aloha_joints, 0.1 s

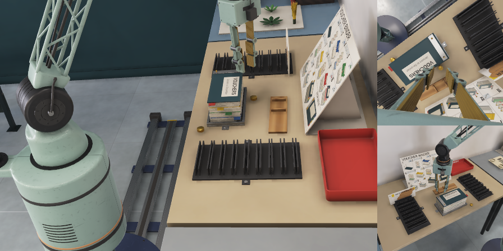R joints 54 28 111 -3 40 -101, 421 -565 149, -2 -2 -100, 75 -66 0, 42. Torso joints 12. Camera -1106 -679 942, 81 19 -56, 13 -98 -13
[0.950, 0.485, 1.944, -0.048, 0.705, -1.767, 0.24, 0.012]

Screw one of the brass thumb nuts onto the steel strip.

[0.949, 0.486, 1.943, -0.047, 0.707, -1.765, 0.24, 0.012]
